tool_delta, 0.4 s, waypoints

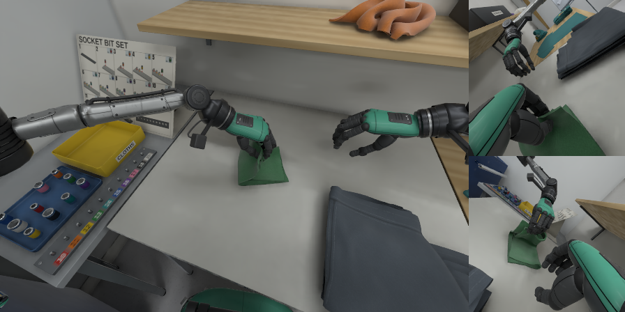R 279 357 328, -37 92 16, -86 -40 30, 34, tips 14 22 124, 21 71 126, 4 71 125, -12 72 122, -27 74 109. L 60 387 332, 24 97 4, -96 24 11, 2, tips 14 -43 122, 16 -61 126, 3 -59 126, -12 -53 122, -28 -54 110. Base. Head 8 42. Camera 1287, -1 76 65, 100 2 0

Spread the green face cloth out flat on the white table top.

R500500500500500500499t500500500i500500500m500500500r500499500l500500500 L503535477511499491498t506470483i504523490m502513494r500501500l500500500 B500500500 E499500
